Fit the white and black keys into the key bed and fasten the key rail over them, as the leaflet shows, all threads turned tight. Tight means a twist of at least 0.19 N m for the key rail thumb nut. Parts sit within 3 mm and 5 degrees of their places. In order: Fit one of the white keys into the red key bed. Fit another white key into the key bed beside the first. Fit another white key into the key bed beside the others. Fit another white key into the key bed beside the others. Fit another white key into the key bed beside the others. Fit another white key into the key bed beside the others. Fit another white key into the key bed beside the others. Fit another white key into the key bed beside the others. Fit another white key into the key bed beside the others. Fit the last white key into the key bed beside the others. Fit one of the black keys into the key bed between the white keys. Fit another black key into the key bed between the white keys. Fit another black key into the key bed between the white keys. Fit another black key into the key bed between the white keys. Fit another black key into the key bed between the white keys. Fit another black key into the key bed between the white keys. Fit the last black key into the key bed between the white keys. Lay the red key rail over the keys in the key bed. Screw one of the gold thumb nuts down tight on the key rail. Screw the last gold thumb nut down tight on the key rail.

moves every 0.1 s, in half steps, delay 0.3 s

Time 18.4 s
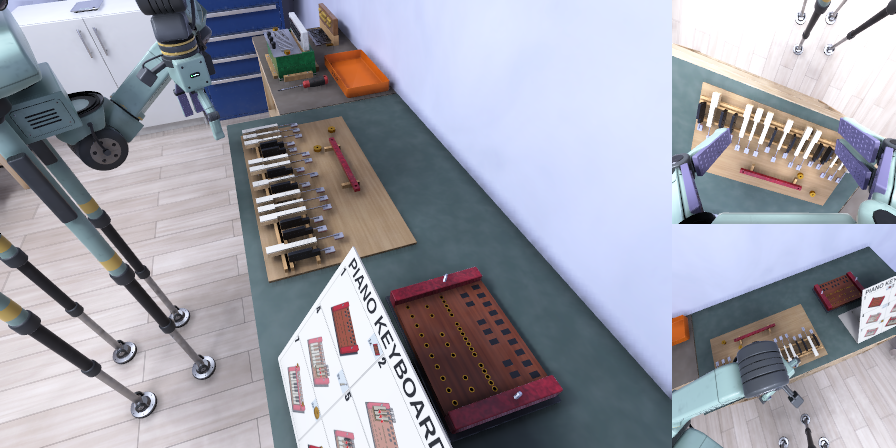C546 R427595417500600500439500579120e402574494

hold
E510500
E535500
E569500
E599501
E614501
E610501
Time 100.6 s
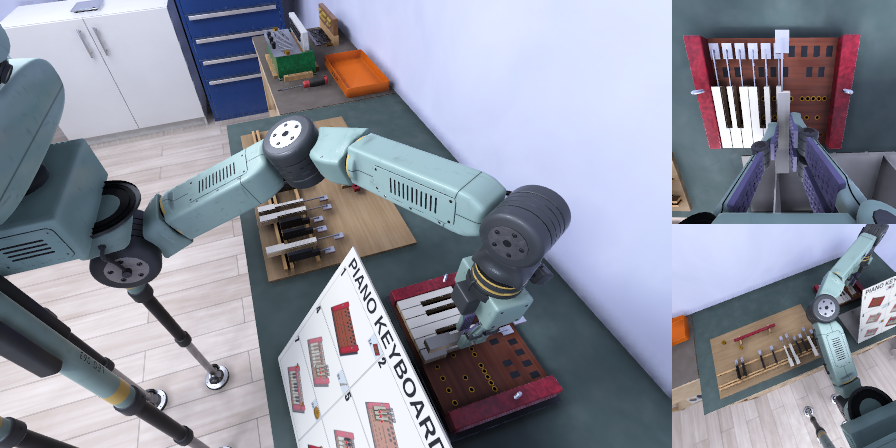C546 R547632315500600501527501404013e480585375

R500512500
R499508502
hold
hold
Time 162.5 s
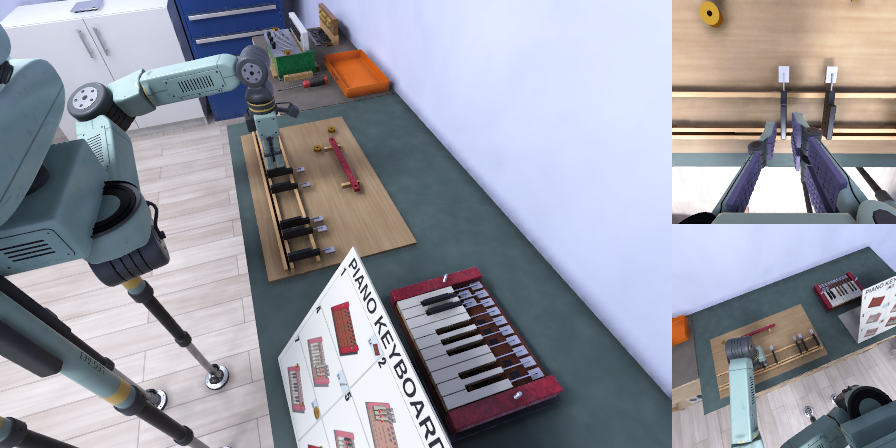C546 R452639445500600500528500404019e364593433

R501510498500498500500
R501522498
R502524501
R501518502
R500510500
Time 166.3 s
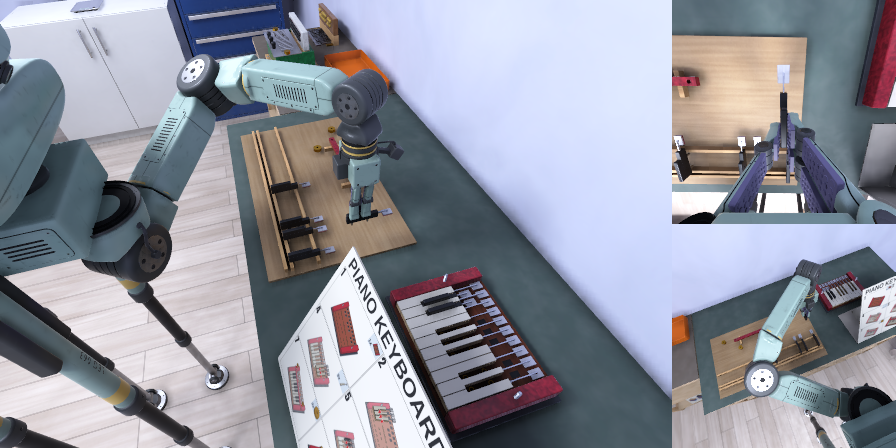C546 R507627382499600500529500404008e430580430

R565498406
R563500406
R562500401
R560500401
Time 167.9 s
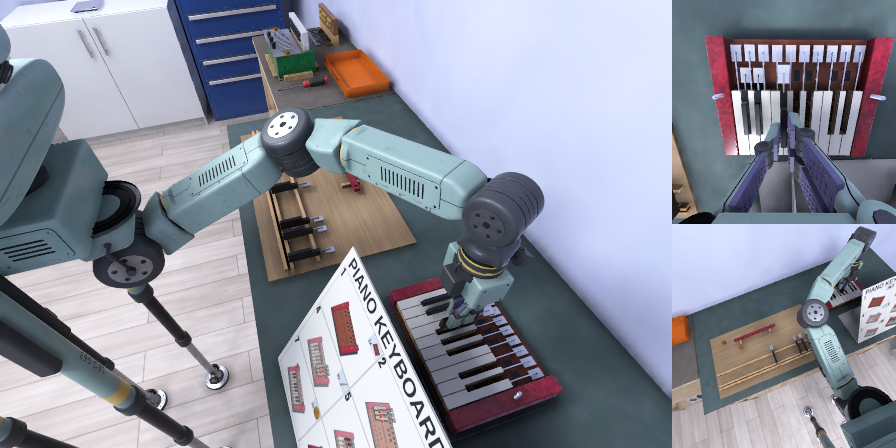C546 R545634325500600500528500404008e478586384

R499500502
hold
R500500500
R500506500
R498516499
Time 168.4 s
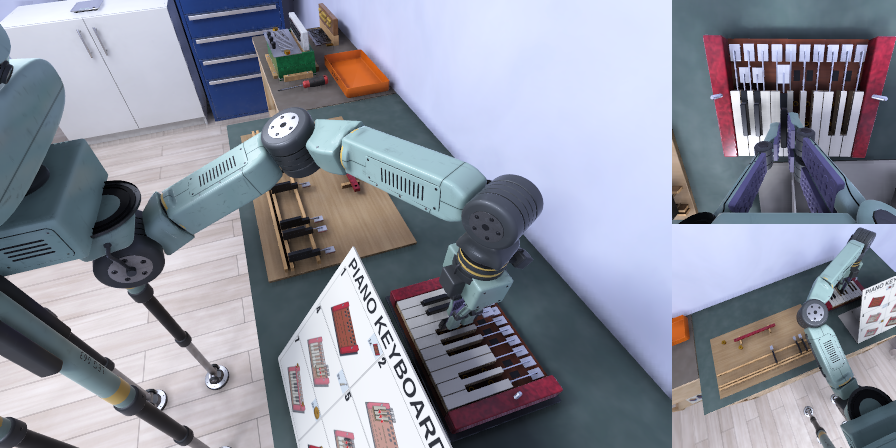C546 R545635325500600500528500404008e478587384

R498524499500502500500
R500528500
R500528500
R500524500
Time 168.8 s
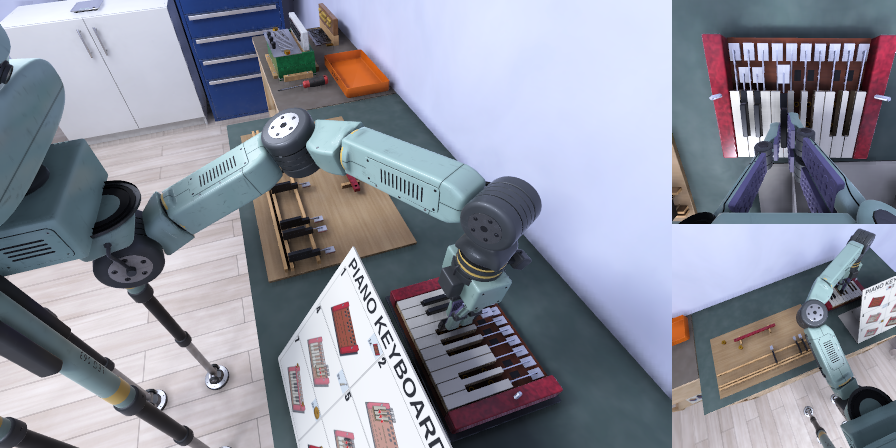C546 R545636326500600500528500404008e478587385

R500522500
hold
hold
R500508500
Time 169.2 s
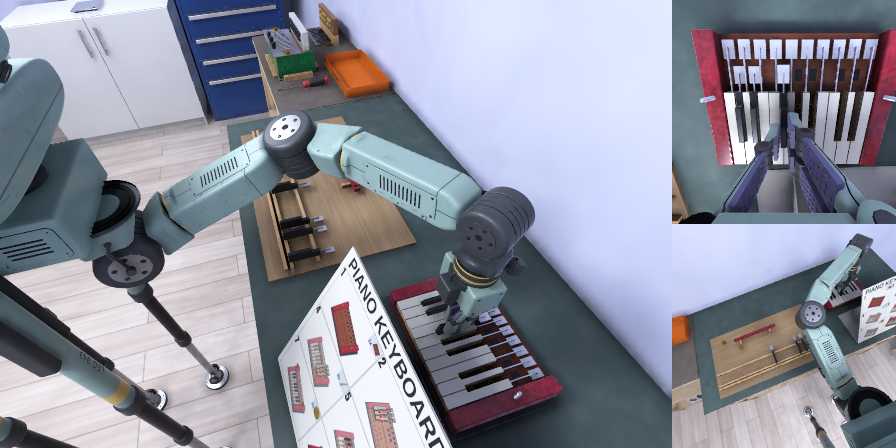C546 R545640326501600500527500404008e478589386

R500494500
R500484500
R498474499
R498478499
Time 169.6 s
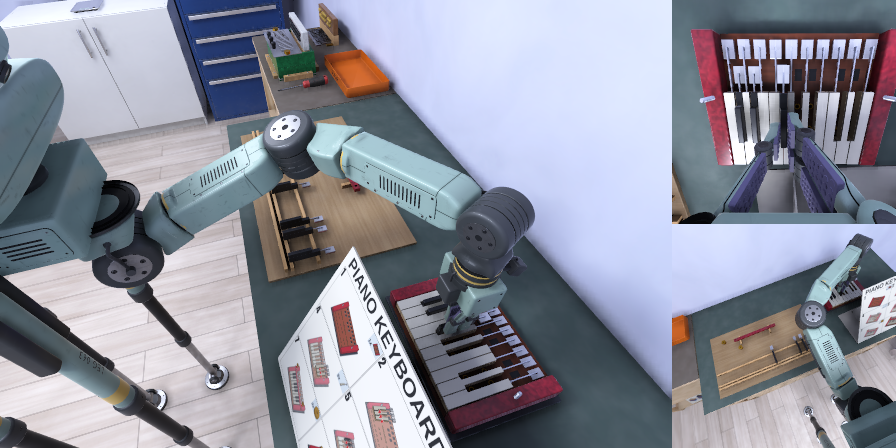C546 R545640325501600500527500404008e478589386

R500486500
R502492501
R502494501
hold
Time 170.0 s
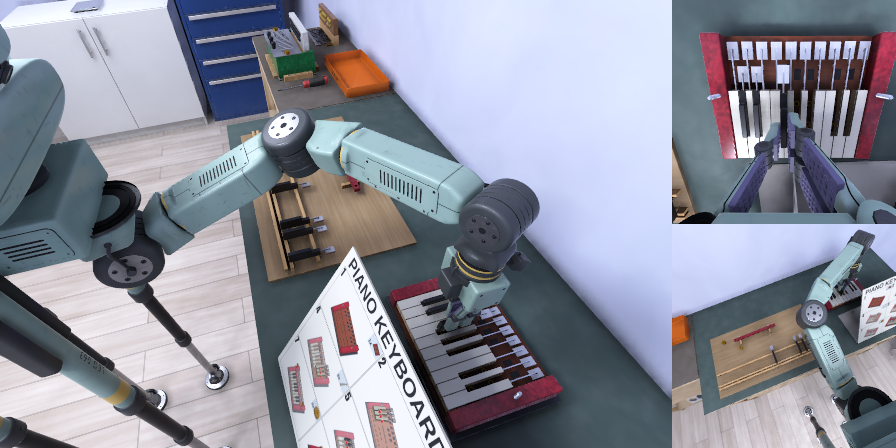C546 R544636325500600500527500404008e478587385

hold
hold
hold
hold
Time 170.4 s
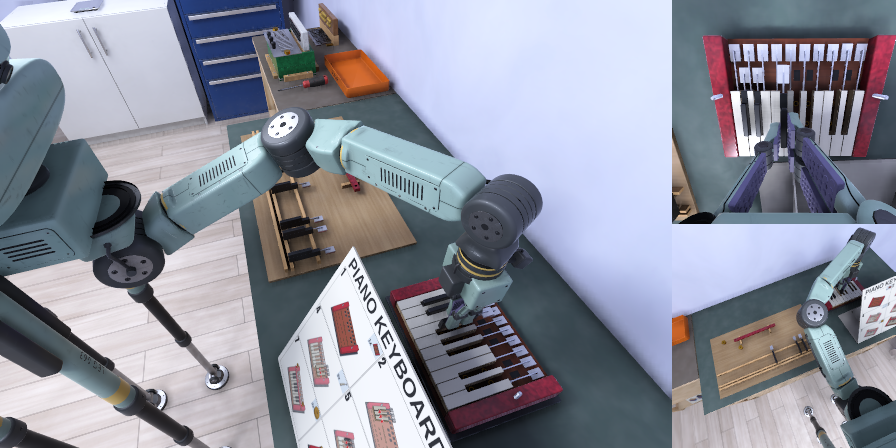C546 R545635326500600500527500404008e478587385

R498510499
R499522498501500498500
R498530499
R500528500
R500524500
R500522500
hold
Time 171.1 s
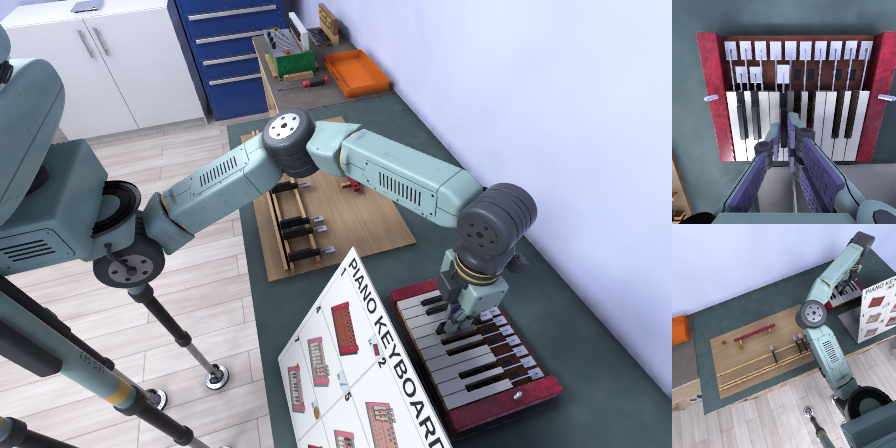C546 R545639325501600501527500404008e478588386

hold
R500508500
R500496500
R500484500
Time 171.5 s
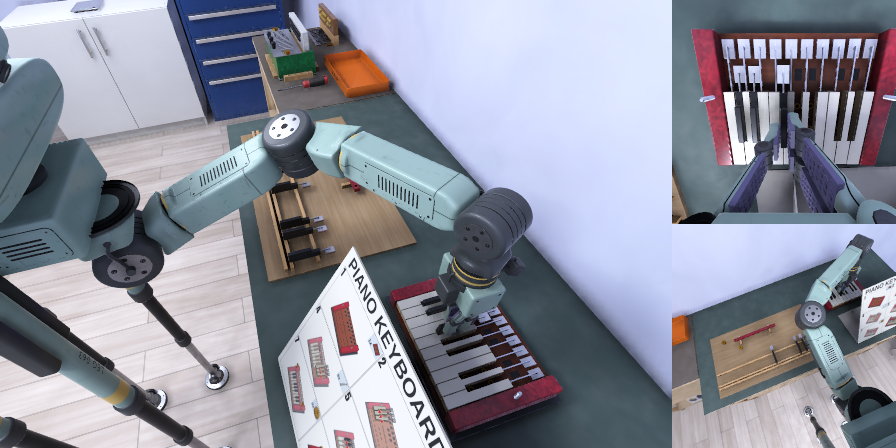C546 R544640325502600500527500404008e478589386

R500476500
R500478500
R500486500
R500492500
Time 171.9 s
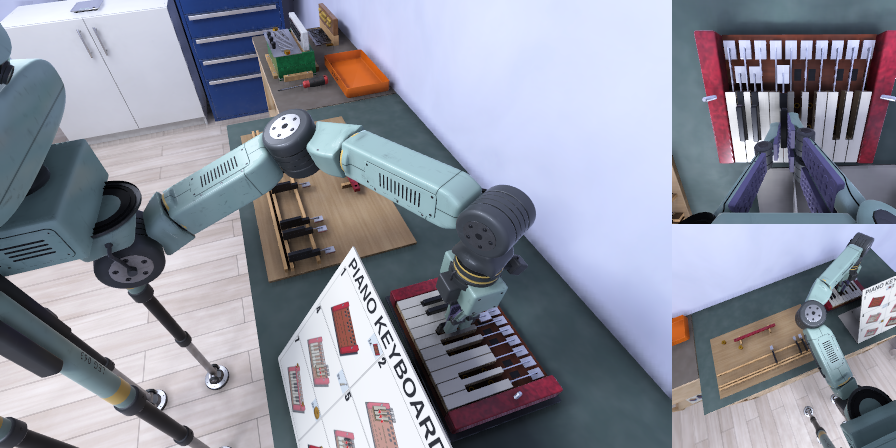C546 R545638325501600500527500404008e478588386

R500494500
hold
hold
hold
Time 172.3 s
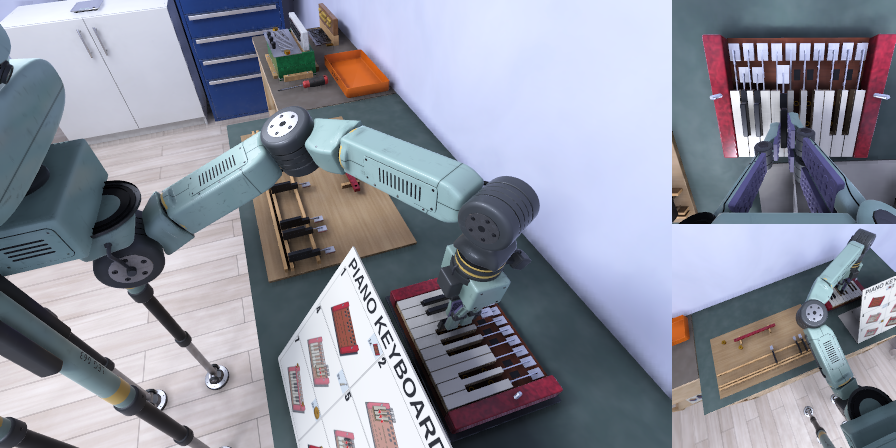C546 R544635325501600501527500404008e477587385

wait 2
R501510498501500498500
R501522498501500496500
R500530500
R499530502
R500524500
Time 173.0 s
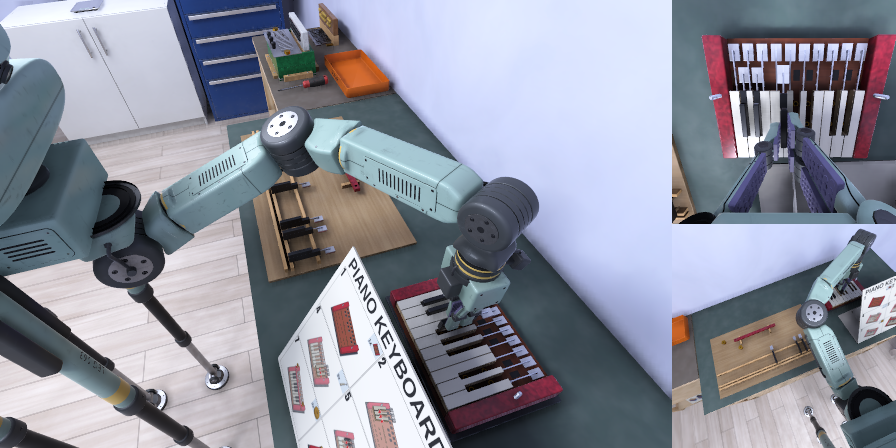C546 R545636325502600501527500404008e477587385

R500522500
hold
hold
hold
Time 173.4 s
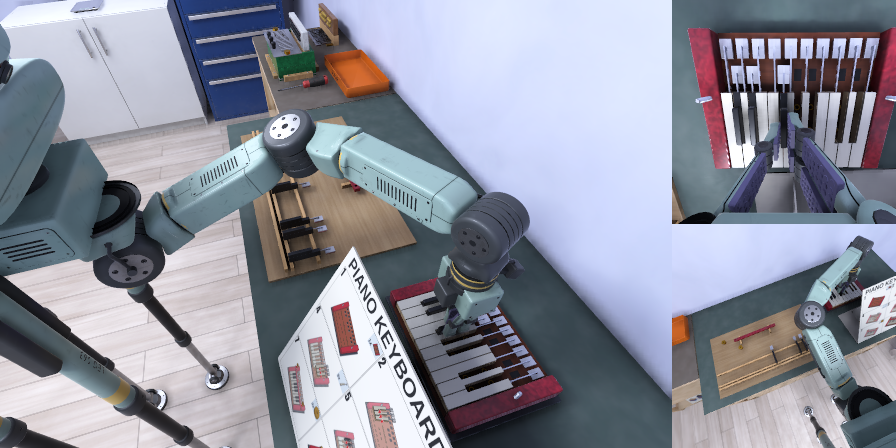C546 R545642325503600501527500404008e478589387

R500500500500500500511
hold
hold
hold
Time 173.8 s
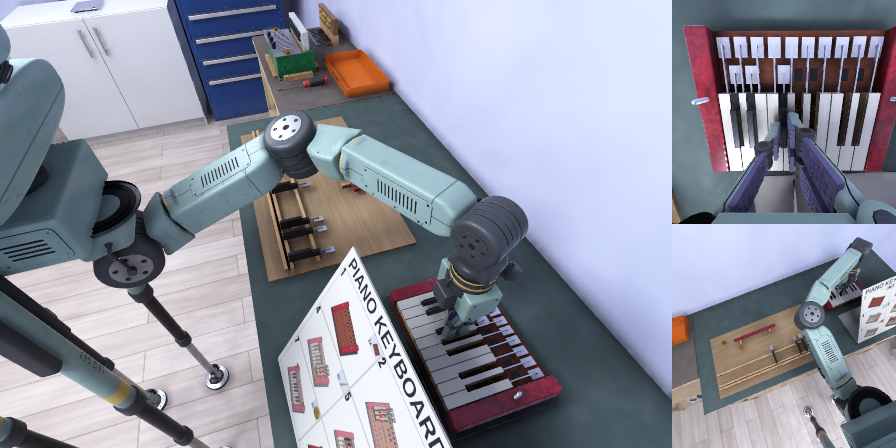C546 R545643325503600501527500404008e478589387

R500490500
R499472502
R491456518
R475454545
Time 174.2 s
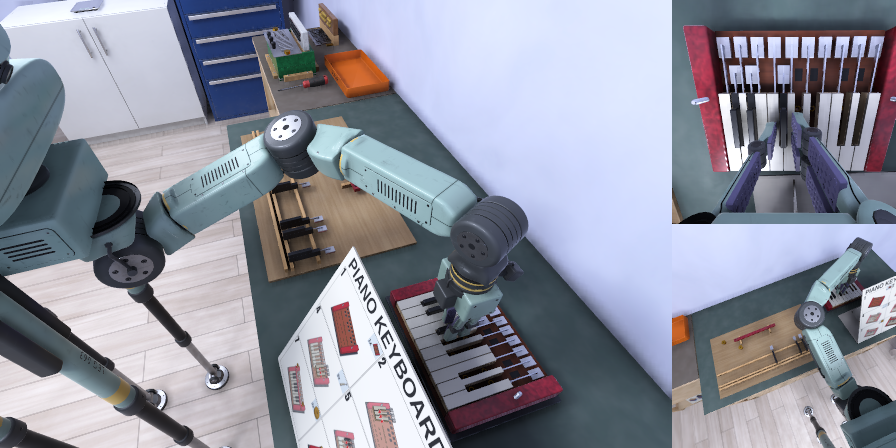C546 R545643325503600501527500404019e478589387

R458466573
R448482593
R441496602e437498594
R442500600499500502500
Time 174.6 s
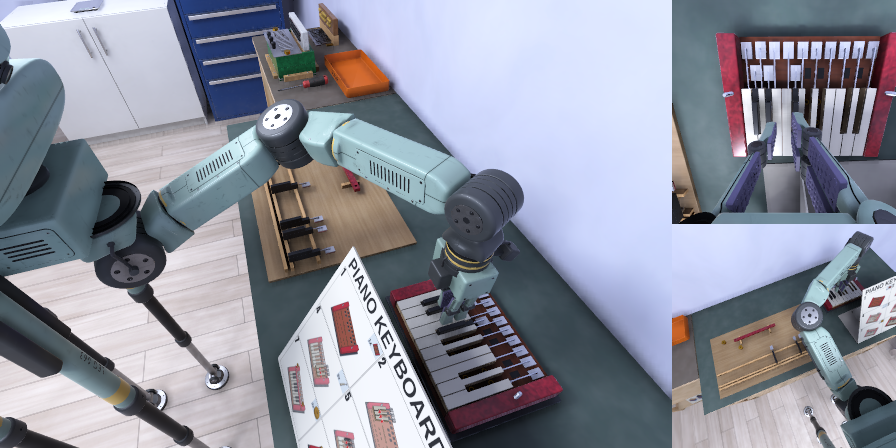C546 R541634331503600501527500404019e475586390

R440502599
R436500598
R431500595499500504500
R428500591
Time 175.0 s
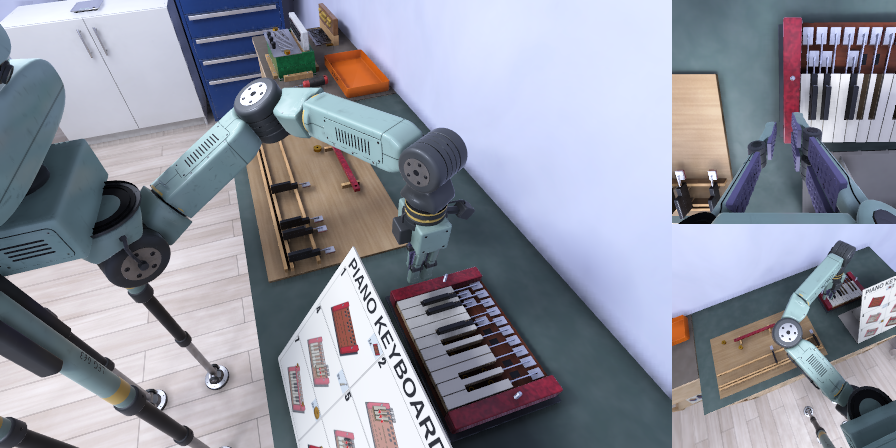C546 R529633352503600501527500404019e462584408

R424502590
R421502587
R419500585
R415500584501498504500
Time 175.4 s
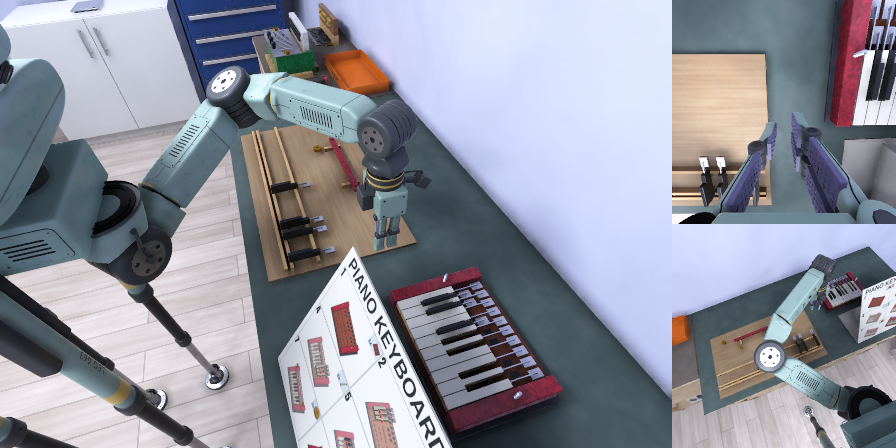C546 R515633371503600500527499404019e445584424

R416500580e401520538
R416502582
R415502584
R413500583
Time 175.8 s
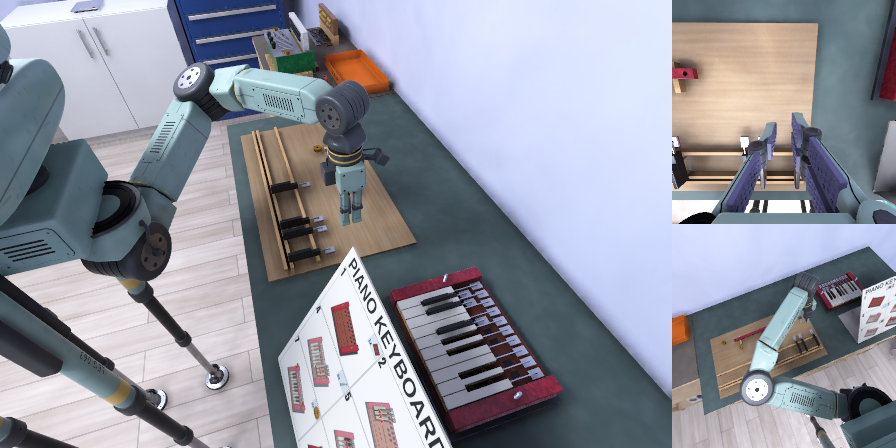C546 R498633388502600500528500404019e424586434

R413500583
R416500580e392498494
R416500580499500504500e389494487
R417500578e399498481
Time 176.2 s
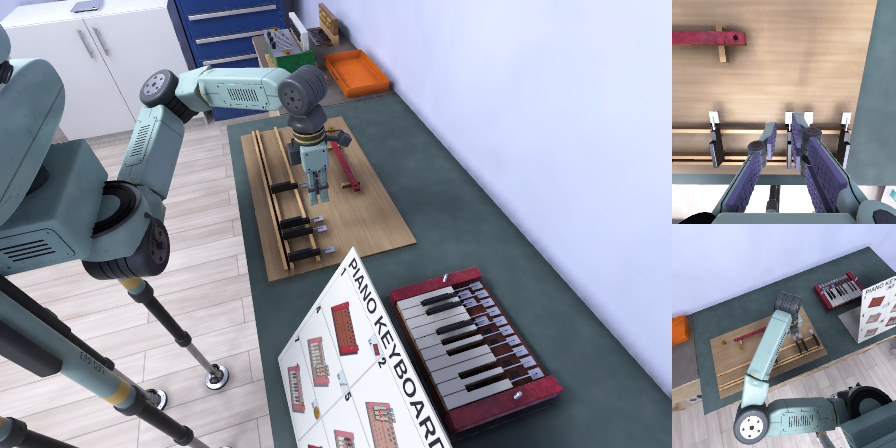C546 R481633405501600500528500404019e402591440

R428504569e411496476
R444512557e430490476
R463518535
R480522519
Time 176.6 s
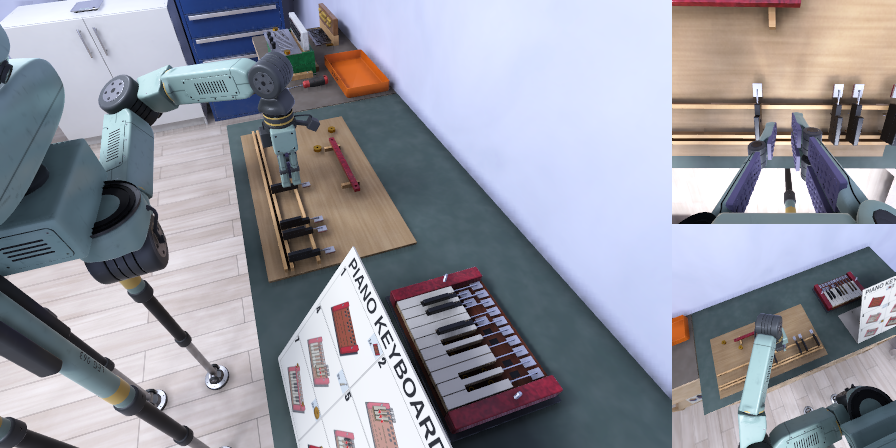C546 R464633422500600499528499404019e379592438

R491520508
R499516504
R500510500
R500506500
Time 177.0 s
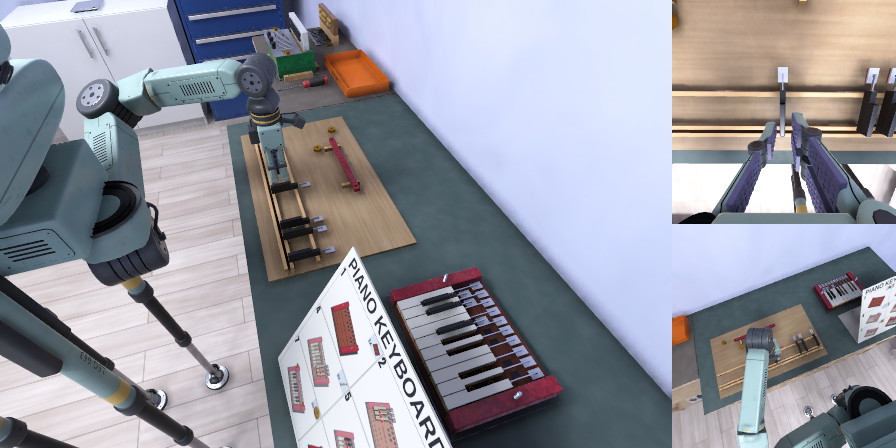C546 R457637428500600499528499404019e368592435

R500504500
hold
hold
hold
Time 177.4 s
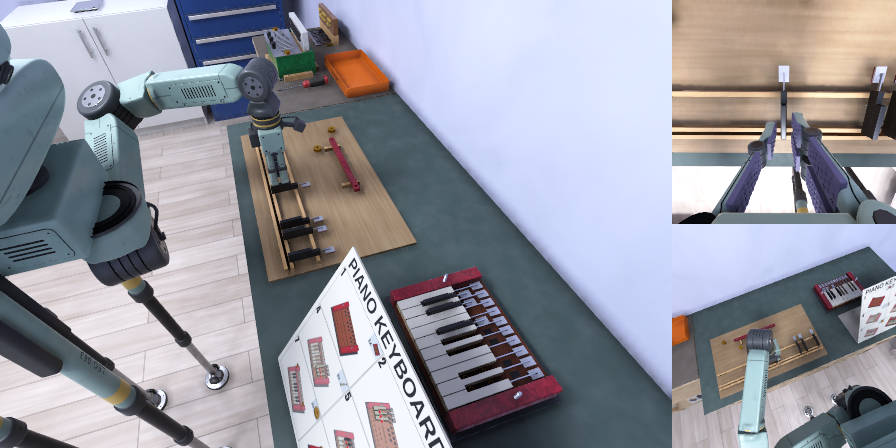C546 R456639428500600500528500404019e368593435

R500510500
R501520502500502500500
R501524502
R500518500
hold
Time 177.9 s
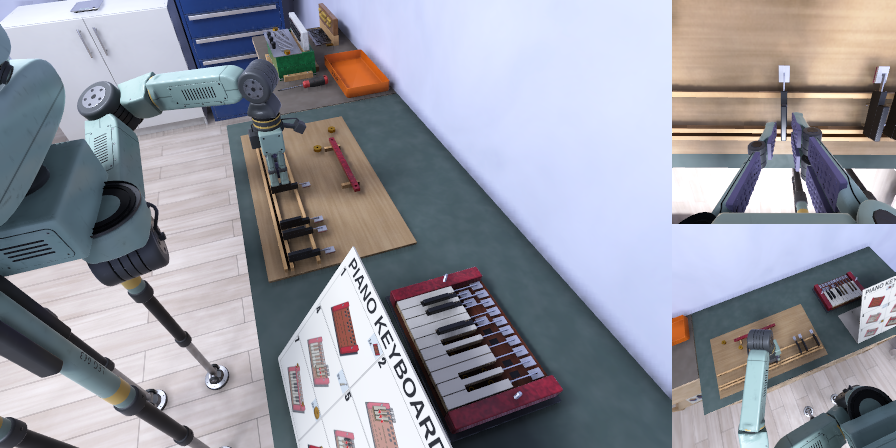C546 R457640428500600500528500404019e368594435

R500502500
hold
hold
R500500500500500500481
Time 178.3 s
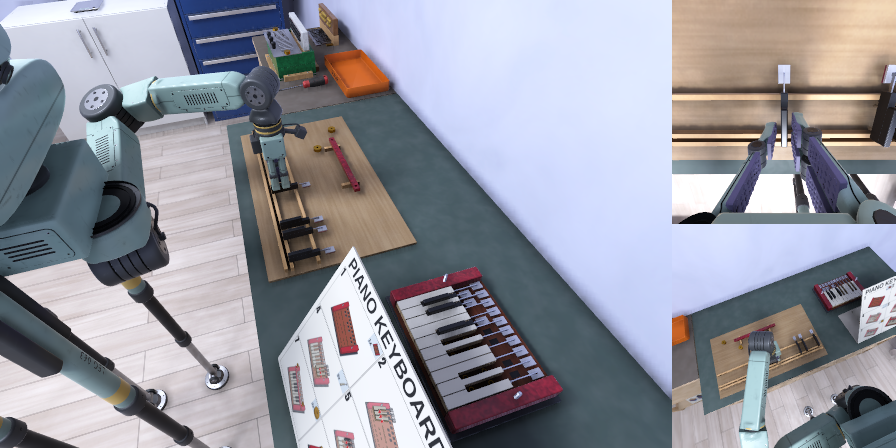C546 R457643429500600500527500404019e368596436

hold
hold
hold
hold
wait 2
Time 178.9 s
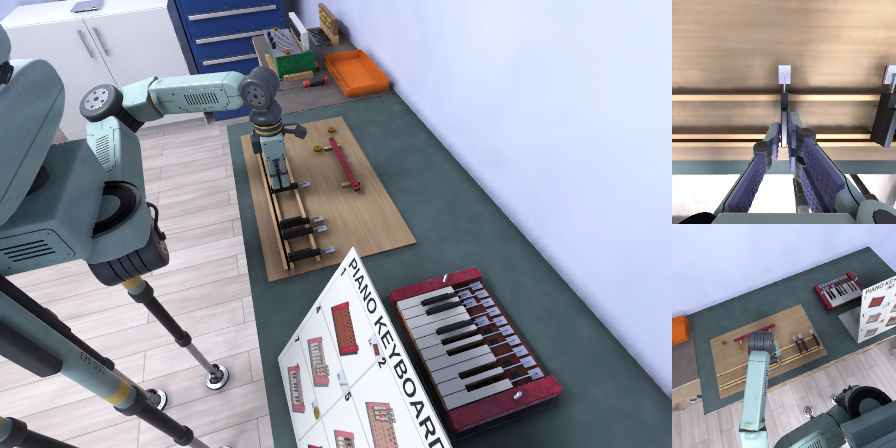C546 R457643429500600500527500404009e368596436

hold
R500498500
R500480500
R501458498
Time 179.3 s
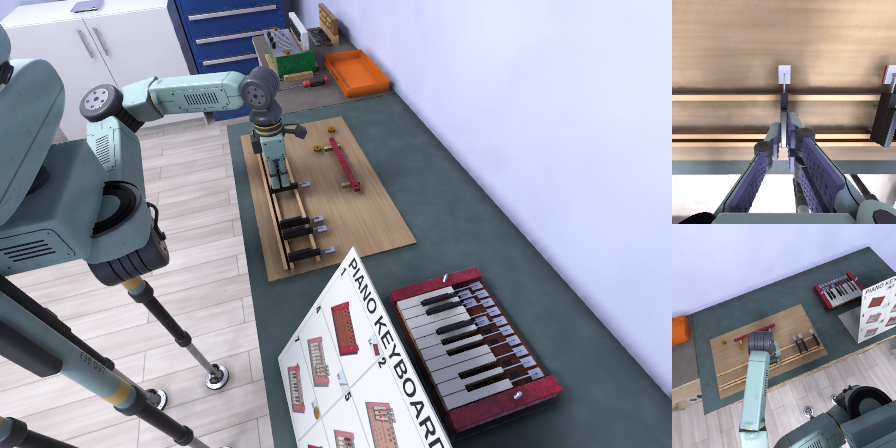C546 R457643429500600500527500404008e368596436

R509432492
R520420481
R546438455
R569470433
